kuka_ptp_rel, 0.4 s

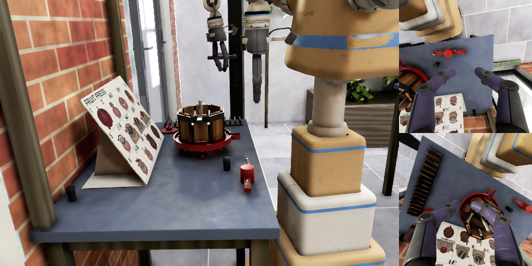R joints 123 36 -117 121 -69 26 65, 312 -241 276, -12 4 -99, -29 95 8, 17, tips 0 -17 146, 0 17 146. L joints 124 37 -115 129 -70 18 76, 310 247 275, 0 0 -100, 24 97 0, 31, tips 0 24 146, 0 -24 146. Torso joints 591. Base. Camera 508 986 441, -7 -94 -32, -99 10 -5

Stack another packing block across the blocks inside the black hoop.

R: PTP_REL {A1 -0.11, A2 -0.16, A3 -0.10, A4 -0.43, A5 0.00, A6 0.07, A7 -0.29}
R: GRIP(16.6)
L: PTP_REL {A1 -0.12, A2 -0.08, A3 -0.10, A4 -0.42, A5 -0.01, A6 0.03, A7 -0.35}
L: GRIP(31.6)
SET_base({forward 11.4, left -14.5, turn_left 5.34})
